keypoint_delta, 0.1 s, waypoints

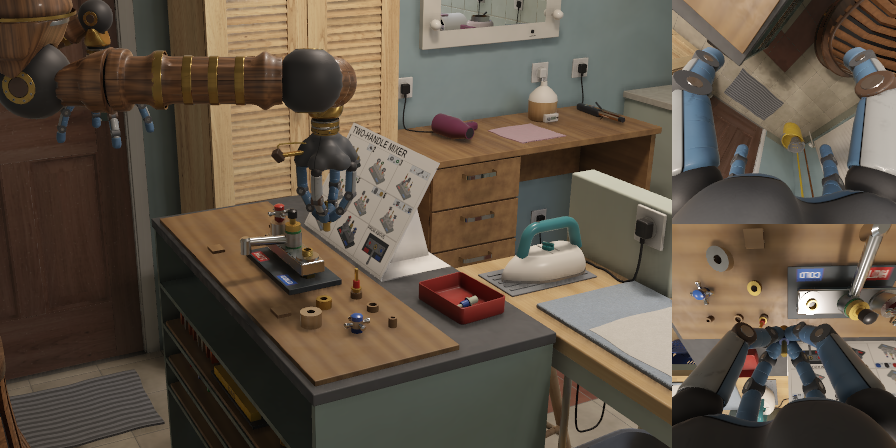R -24 689 1925, 0 100 0, 33 0 94, 9, tips 0 -14 178, 14 0 179, 0 14 178, -14 0 178. L -577 601 2294, 0 100 0, 43 0 -90, 195, tips 0 110 179, 110 0 179, 0 -110 179, -110 0 179. Base. Camera 884, 0 35 94, 100 1 0

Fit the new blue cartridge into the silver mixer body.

R470504531504500510498500494t500511494i481500489m500483490r517500489 L500500499500500501500499501 B499499500
